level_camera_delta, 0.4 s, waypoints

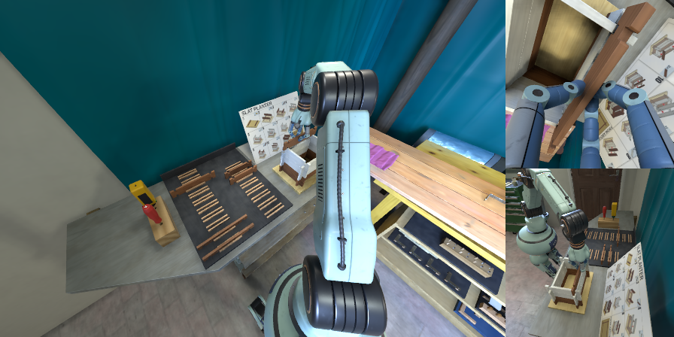R 216 493 662, 1 100 0, -58 1 82, 3, tips 0 -14 145, 6 5 143, -4 5 144. Base. Head -36 47. Camera 691, 0 73 68, 100 0 0

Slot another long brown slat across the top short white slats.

R500510500500500500524t500527483i473482474m528481473 B500500500
